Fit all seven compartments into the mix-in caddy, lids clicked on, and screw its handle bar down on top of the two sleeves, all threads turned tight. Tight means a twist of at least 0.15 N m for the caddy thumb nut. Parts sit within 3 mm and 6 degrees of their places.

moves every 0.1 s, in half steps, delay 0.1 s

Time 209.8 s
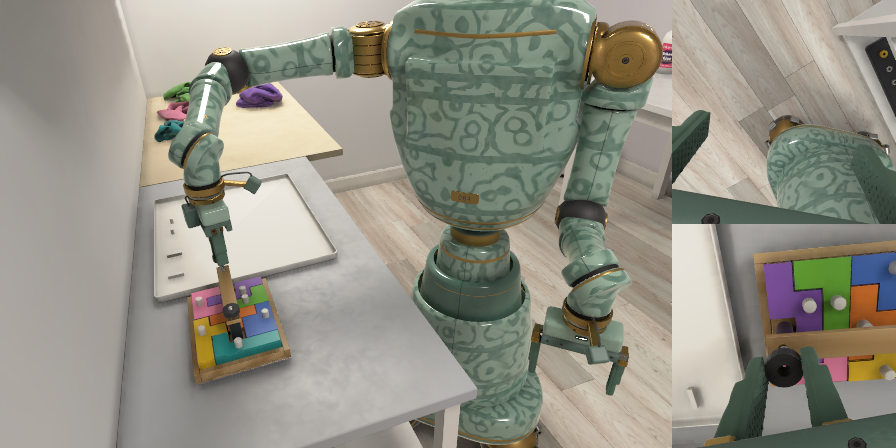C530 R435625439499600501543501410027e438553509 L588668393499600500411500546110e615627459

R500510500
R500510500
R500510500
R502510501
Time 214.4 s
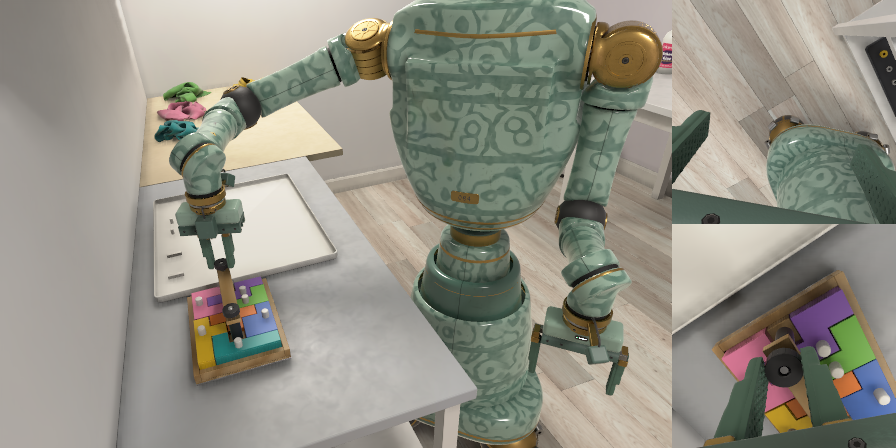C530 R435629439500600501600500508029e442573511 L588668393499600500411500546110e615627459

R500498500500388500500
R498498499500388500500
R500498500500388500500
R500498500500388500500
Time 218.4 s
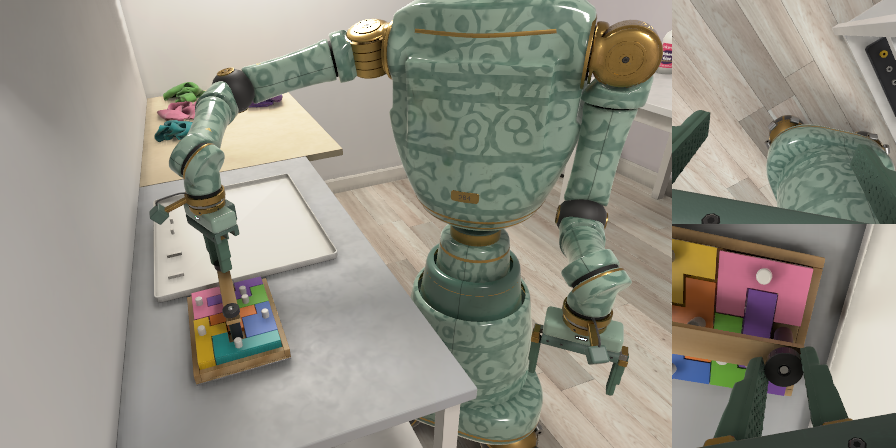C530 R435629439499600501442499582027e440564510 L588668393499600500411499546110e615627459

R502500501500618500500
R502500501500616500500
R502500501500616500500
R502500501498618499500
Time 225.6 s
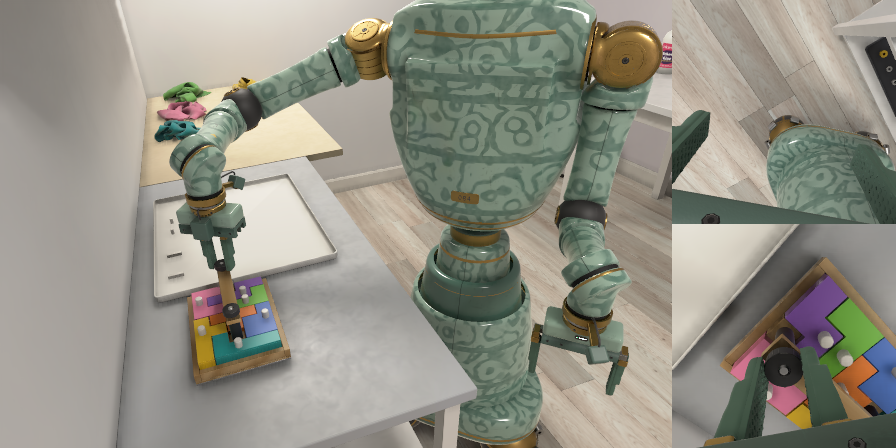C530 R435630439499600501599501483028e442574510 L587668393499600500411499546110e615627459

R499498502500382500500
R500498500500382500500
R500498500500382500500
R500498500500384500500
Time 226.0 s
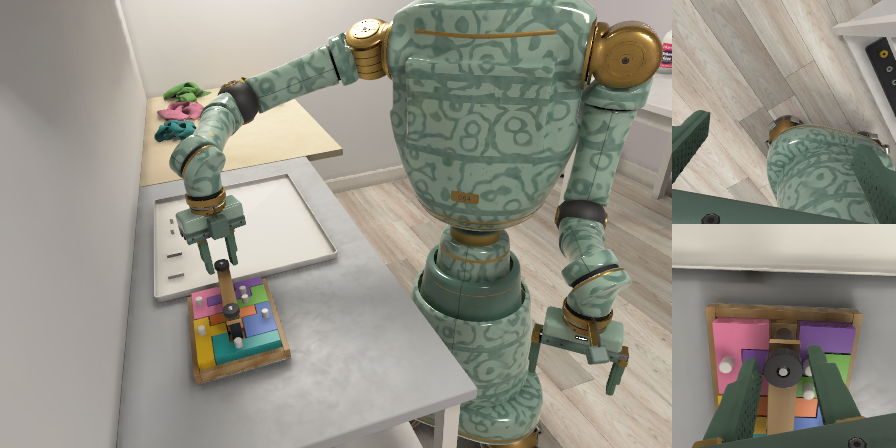C530 R435630439500600501577500564037e441570511 L588668393499600500411500546110e615627459

R500498500500384500500
R502498501500384500500
R500498500500382500500
R500498500500384500500
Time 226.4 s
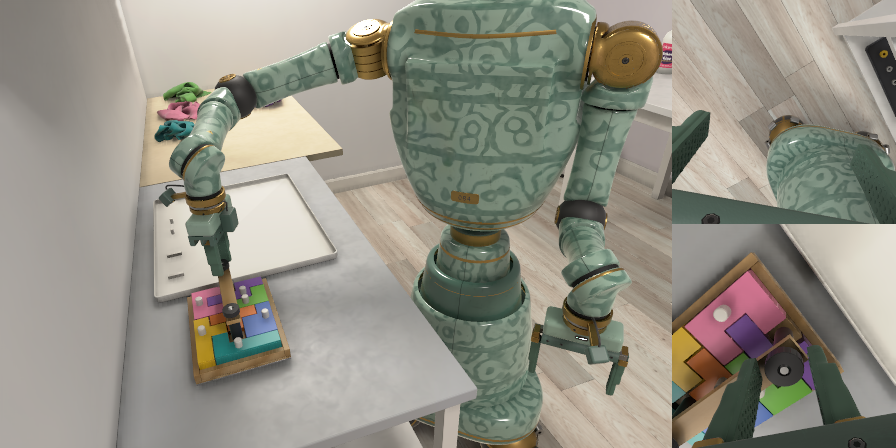C530 R435630439500600501502499600037e440566510 L588668393499600500411500546110e615627459

R500498500500384500500
R502498501500382500500
R502498501500384500500
R502500501500382500500
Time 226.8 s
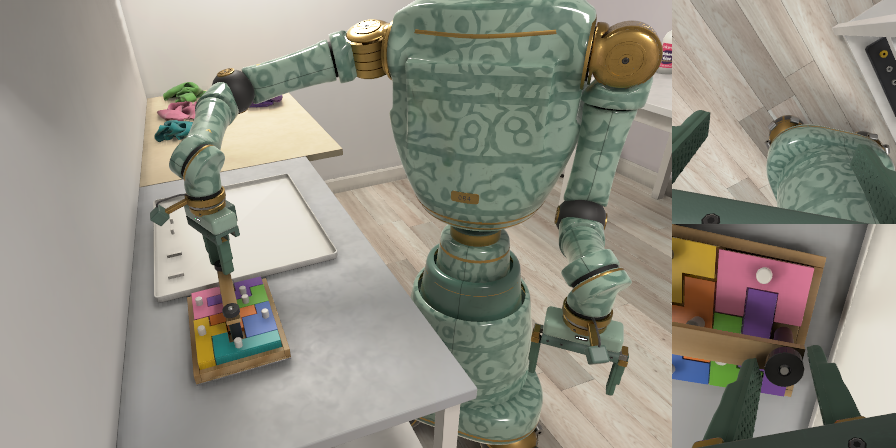C530 R435630439500600501426499567037e439563510 L588668393499600500411500546110e615627459

R500500500498382499500
R500498500498384499500
R500498500500384500500
R500498500500384500500
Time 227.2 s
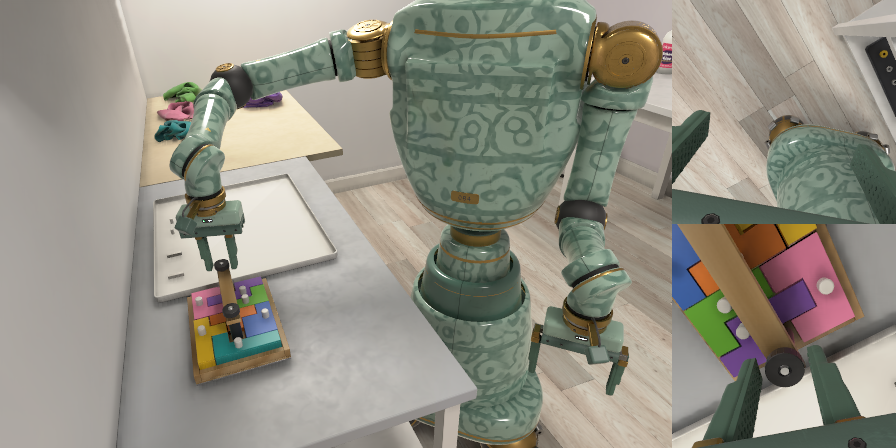C530 R435630439500600500401500487037e439561509 L588668393499600500411500546110e615627459

R500498500500384500500
R500498500500382500500
R502500501500382500500
R502500501500384500500
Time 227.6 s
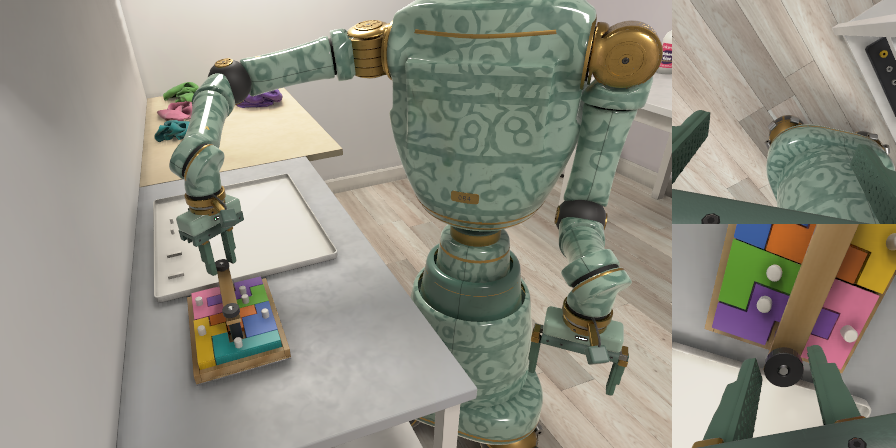C530 R435630439500600501445500416037e439558509 L588668393499600500411500546110e615627459

R502500501500384500500
R500498500500384500500
R500498500500400500486
R500498500500478500500
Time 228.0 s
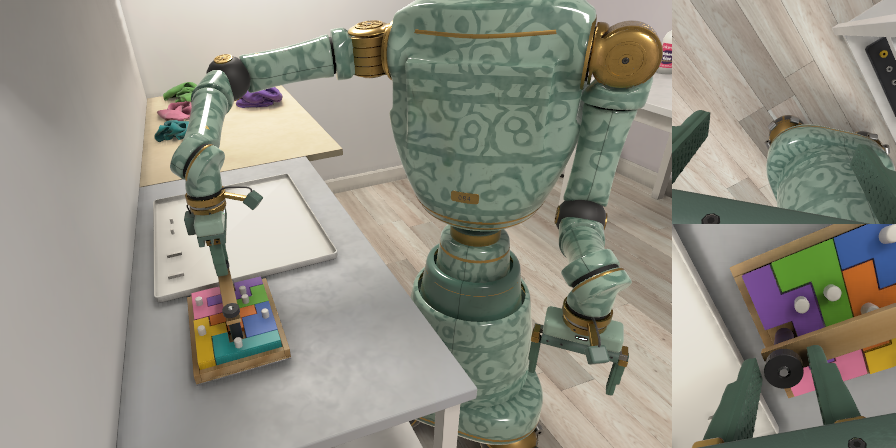C530 R435630439500600500527500404037e439556508 L588668393499600500411500546110e615627459

R502500501500564500500
R502500501500608500500
R502500501500618500500
R502500501500618500500
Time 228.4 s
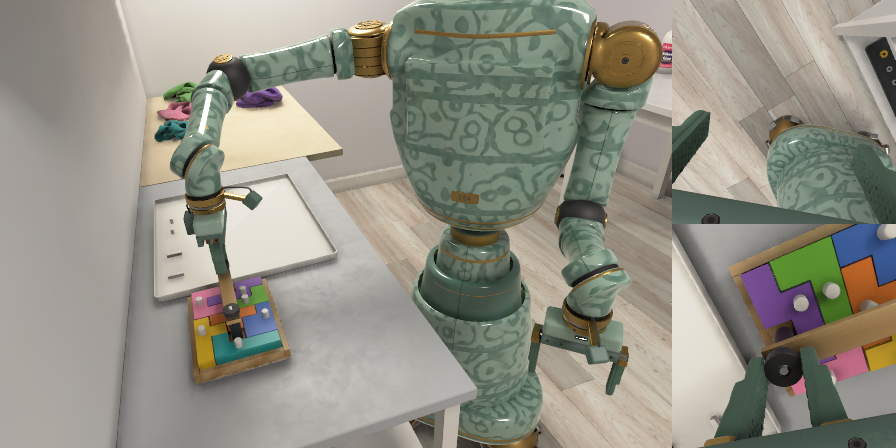C530 R435630439500600500505500400027e439557509 L587668393499600500411500546110e615627459

R502500501500618500500e500504500
R502500501500616500500
R502500501500616500500
R502500501498618499500
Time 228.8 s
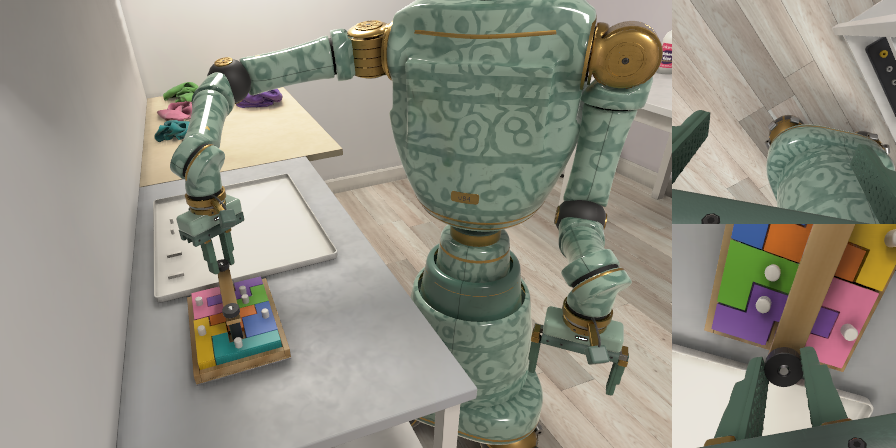C530 R435630439499600501427500432027e439558509 L588668393499600500411500546110e615627459

R502500501498618499500
R502500501500616500500
R502500501500616500500
R502500501500616500500
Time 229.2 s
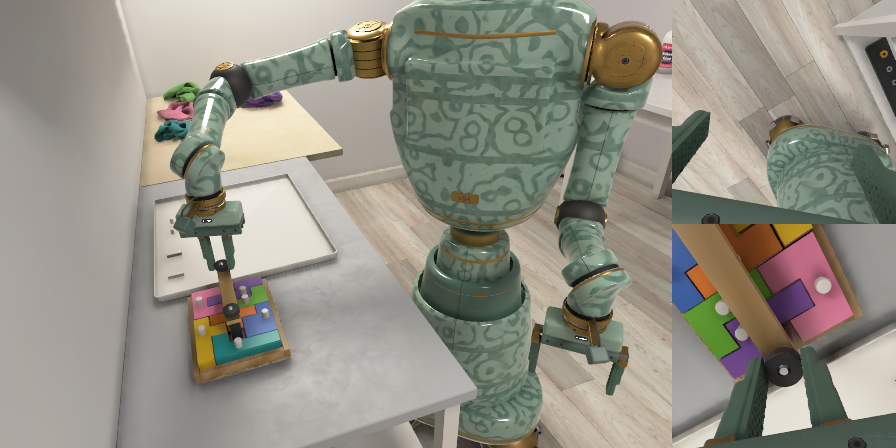C530 R435630439499600500401499511027e439561509 L588668393499600500411500545110e614627459

R502500501500616500500
R502500501500616500500
R502500501498618499500
R502500501498618499500
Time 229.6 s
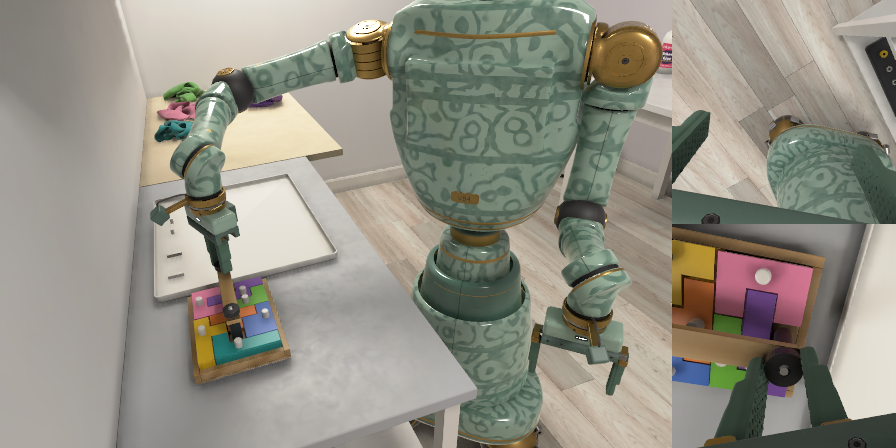C530 R435630439499600501443499582027e439564510 L588668393499600500411499546110e614627459

R502500501500618500500
R502500501500616500500
R502500501498616499500
R502500501498616499500
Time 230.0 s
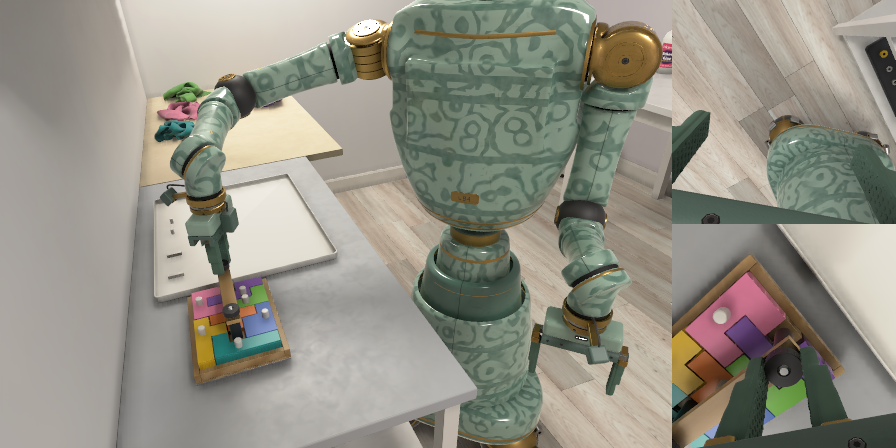C530 R435630439499600501526500597027e440567510 L587668393499600500411500546110e614627459

R502500501499616497500
R502500501501616498500
R502500501500618500500
R502500501500618500500
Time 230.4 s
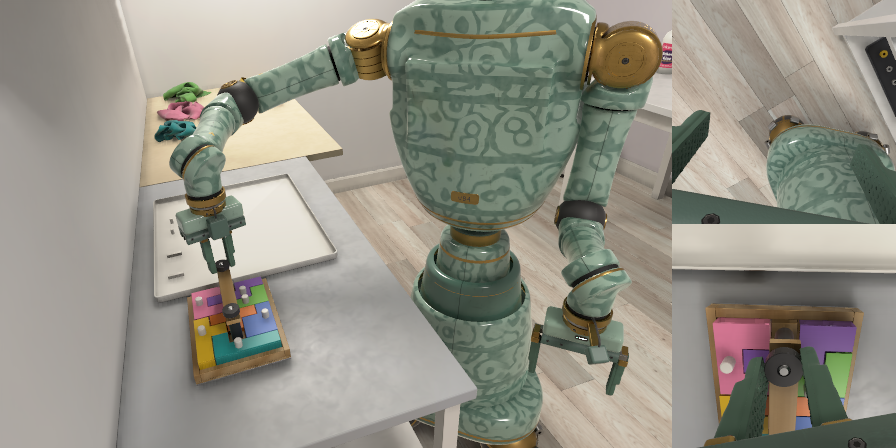C530 R435630439499600500590500544027e441571511 L588668393499600500411500546110e614627459

R502500501498608499500
R502500501498568499500
hold
R501500503501504498500
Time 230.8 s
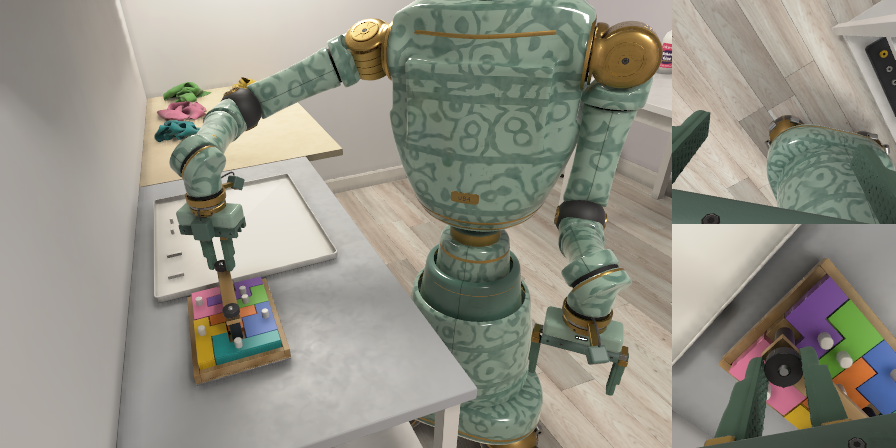C530 R435630439499600500596501474027e442574511 L588668393499600500411499546110e614627459

hold
hold
R502500501500452500510
R502500501500404500500
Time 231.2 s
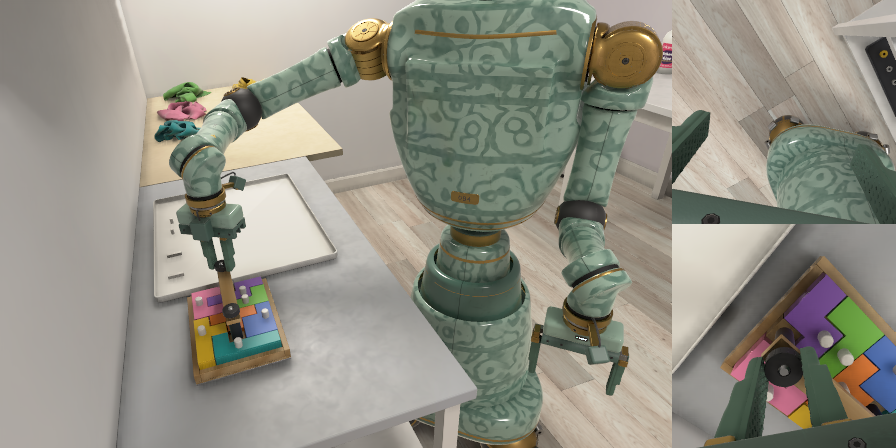C530 R435630439500600500596501472027e442574511 L588668393499600500411499545110e614627459

R500498500500384500500
R500498500500384500500
R500498500500382500500
R500498500500382500500
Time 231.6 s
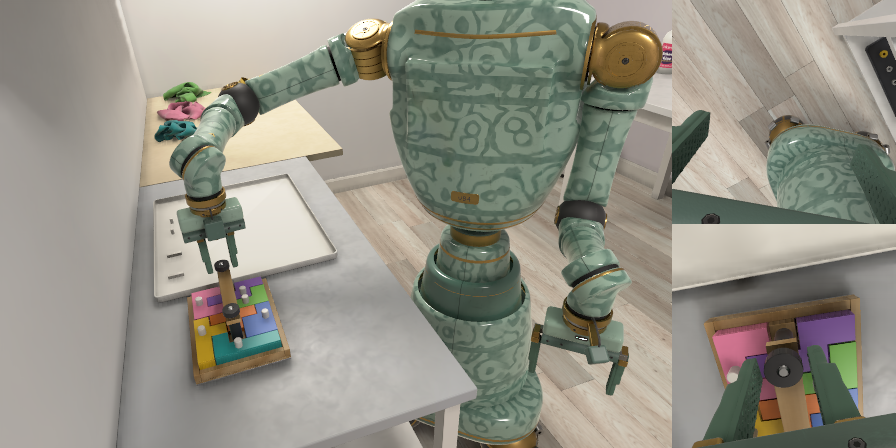C530 R435630439500600501589500546037e441571511 L588668393499600500411500546110e614627459

R500498500500384500500
R500498500500384500500
R499498502500384500500
R500498500499382502500
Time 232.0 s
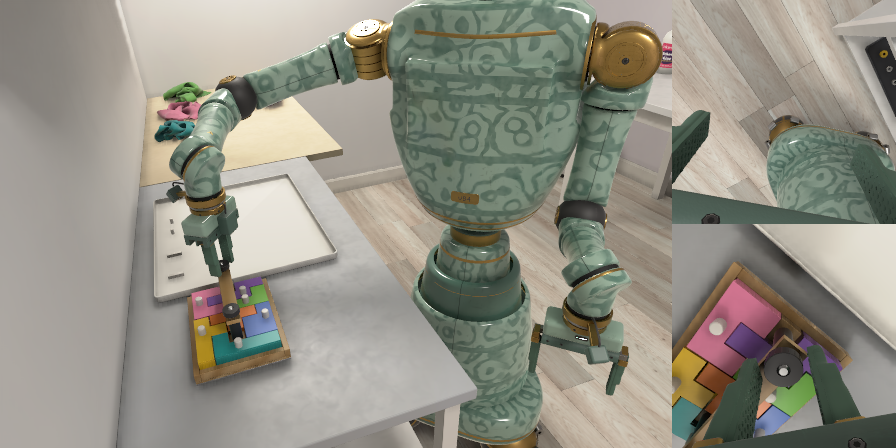C530 R435630439500600501523499597037e440567510 L588668393499600500411500546110e614627459

R502498501499384502500
R502500501500384500500
R502500501500384500500
R500498500500384500500
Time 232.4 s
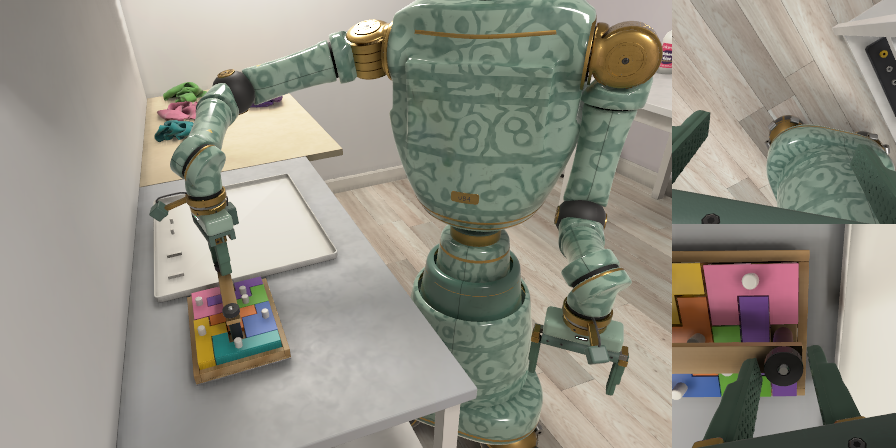C530 R435630439500600501441499581037e439564510 L588668393499600500411500546110e614627459

R500498500500384500500
R500498500500384500500
R502498501500384500500
R500498500500384500500
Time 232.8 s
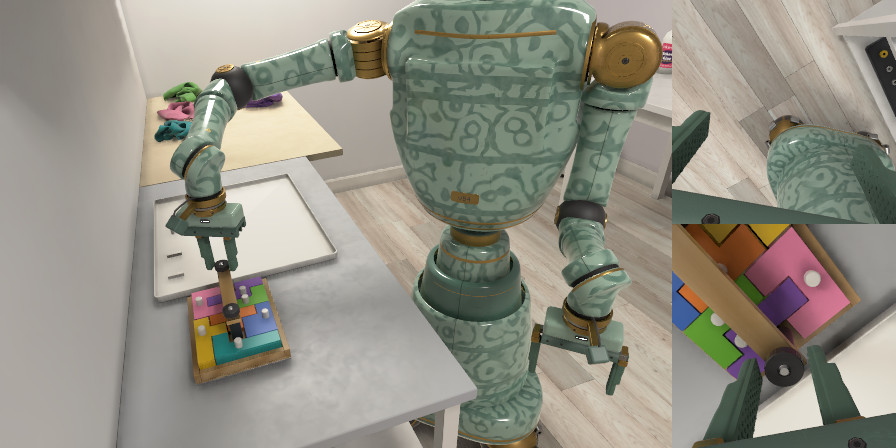C530 R435630439500600501400500508037e439561510 L588668393499600500411500546110e614627459

R500498500500382500500
R500500500500382500500
R502500501500384500500
R502500501500384500500
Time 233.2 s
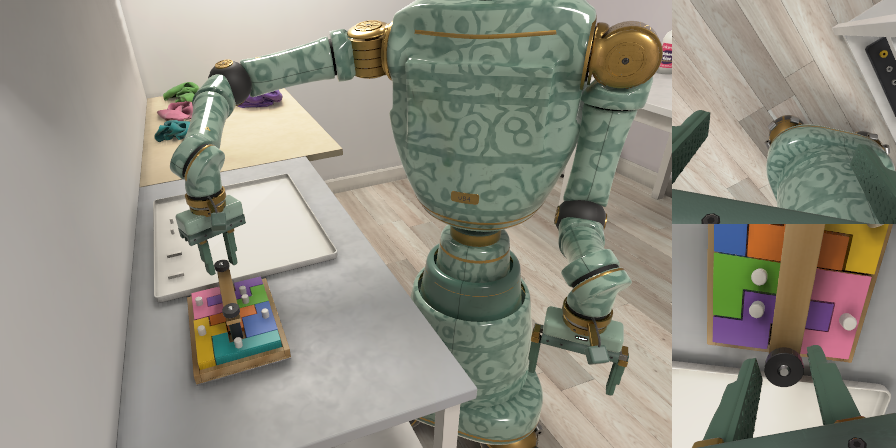C530 R435630439500600500429500429037e439559509 L588668393499600500411500546110e614627459

R500498500500384500500
R500498500500384500500
R500498500500382500500
R502500501502400501486
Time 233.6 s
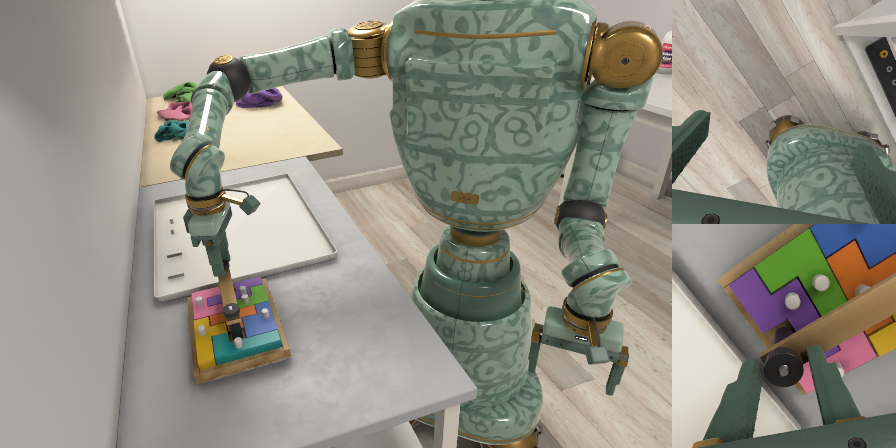C530 R435630439500600500507500400037e439557509 L588668393499600500411500546110e614627459

R502498501500480500500
R500498500500566500500
R500498500500608500500
R500498500500616500500e501504503
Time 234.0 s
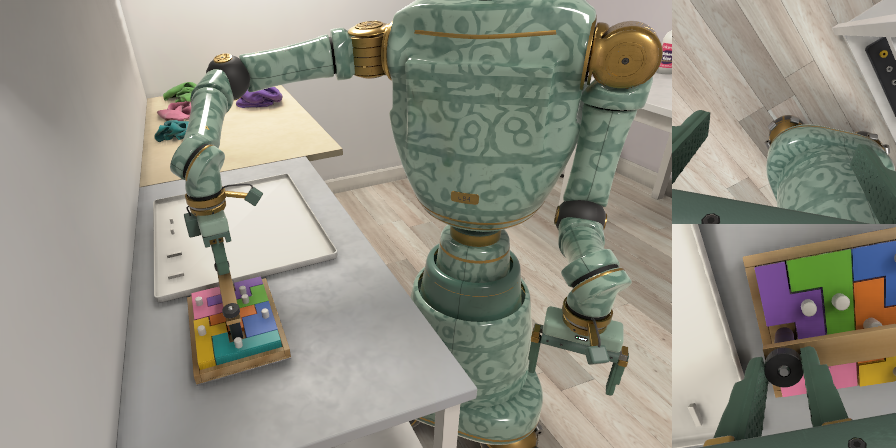C530 R435630439500600501525501403027e439556508 L587668393499600500411500546110e614627459

R500498500500618500500
R502498501500618500500
R502498501500616500500
R502498501500616500500
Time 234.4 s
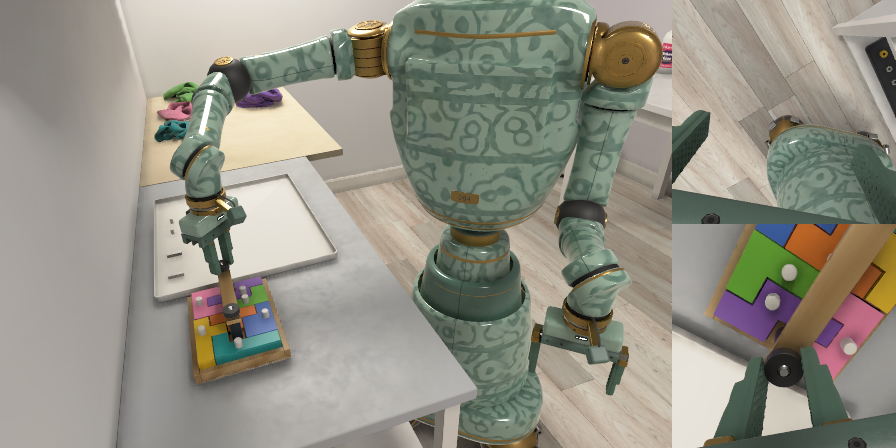C530 R435630439500600501443501418027e439558509 L587668393499600500411500546110e615627459

R502498501500618500500
R502498501500618500500
R502498501500616500500
R502498501499616502500
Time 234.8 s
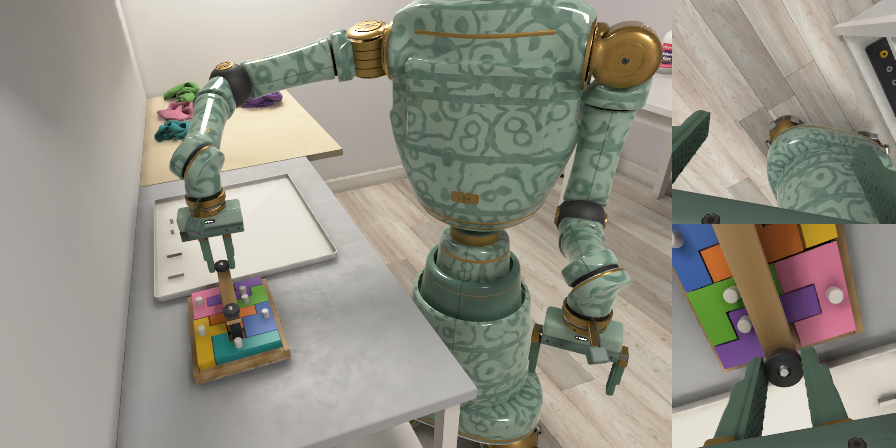C530 R435630439500600501401500490027e439560509 L587668393499600500411500546110e615627459

R502498501499618502500
R502498501500618500500
R502498501500616500500
R502498501500616500500
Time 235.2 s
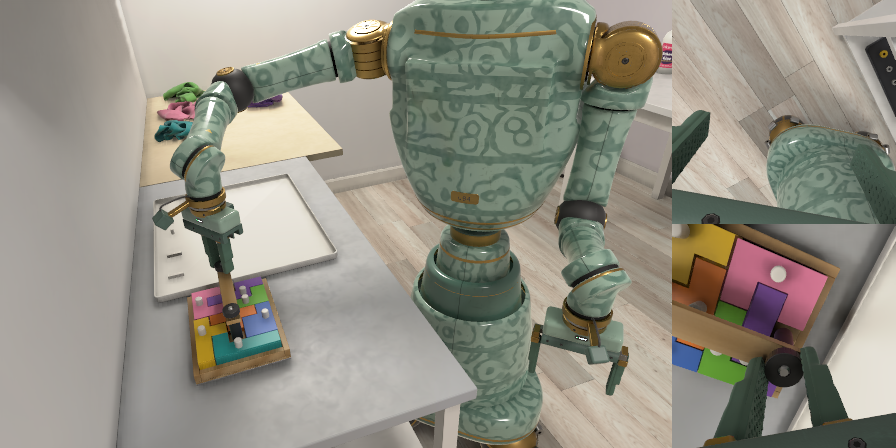C530 R435630439499600501427499568027e439563510 L587668393499600500411500546110e615627459

R502498501498616499500
R502498501498618499500
R502498501500616500500
R502498501500616500500
